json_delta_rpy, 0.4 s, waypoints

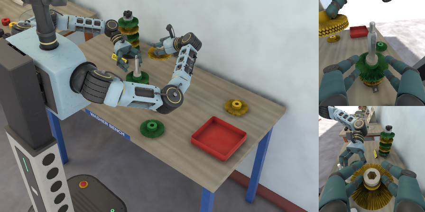R 569 -45 276, 4 88 -47, 100 -4 0, 39, tips 19 -28 131, 19 28 131, -19 28 131, -19 -28 131. L 477 41 174, -19 -86 -47, -98 22 0, 55, tips 18 36 131, 19 -36 131, -19 -36 131, -19 36 131. Base. Camera -528 -1114 1244, 54 53 -66, 69 -72 0

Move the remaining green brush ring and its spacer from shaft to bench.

{"right": {"position": {"x": 20.6, "y": -11.0, "z": -90.7}, "rotation": {"roll": 0.1, "pitch": 0.0, "yaw": -7.8}, "thumb": {"thumb_x": 0.0, "thumb_y": -0.1, "thumb_z": 0.0}, "index": {"index_x": 0.0, "index_y": 0.2, "index_z": 0.0}, "middle": {"middle_x": 0.0, "middle_y": -6.0, "middle_z": -1.0}, "ring": {"ring_x": 0.0, "ring_y": 4.9, "ring_z": -1.2}}, "left": {"position": {"x": -9.9, "y": -42.2, "z": -17.6}, "rotation": {"roll": -0.1, "pitch": -0.1, "yaw": 0.1}, "grip": 0.48, "thumb": {"thumb_x": 0.0, "thumb_y": -2.4, "thumb_z": 0.0}, "index": {"index_x": 0.0, "index_y": 2.3, "index_z": 0.0}, "middle": {"middle_x": 0.0, "middle_y": 5.0, "middle_z": 0.0}, "ring": {"ring_x": 0.0, "ring_y": -2.3, "ring_z": 0.0}}, "base": {"forward": -0.1, "left": -0.2, "turn_left": 0.0}}
